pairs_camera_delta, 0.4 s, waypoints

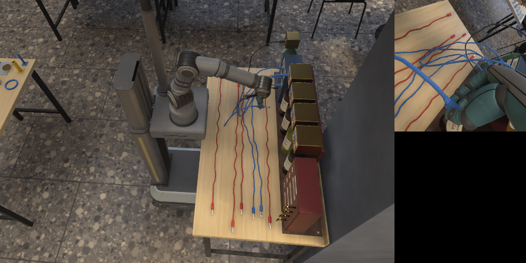R 298 -124 1437, 16 73 66, 10 -68 73, 9, tips 13 26 104, 18 48 106, 3 48 104. Base. Camera 1476, -5 -52 -85

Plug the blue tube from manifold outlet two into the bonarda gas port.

position x=+53 y=-58 z=+22 rotation rx=+0.3 ry=+0.2 rz=-0.1 grip=-9 thumb thumb_x=+1 thumb_y=+21 thumb_z=-8 index index_x=-1 index_y=-14 index_z=-6 middle middle_x=+0 middle_y=-7 middle_z=-3 | base forward=+0 left=+0 turn_left=+0.0
